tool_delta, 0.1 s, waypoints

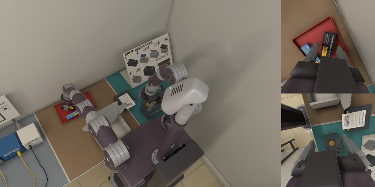R 139 1277 732, -14 99 -10, -59 -1 80, 94. L -395 1439 785, -22 98 2, 14 1 99, 61. Base. Camera 2284, 7 84 53, 100 -9 0

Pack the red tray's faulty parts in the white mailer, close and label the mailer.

R501500500500501500500 L497500519499500499500 B500501500
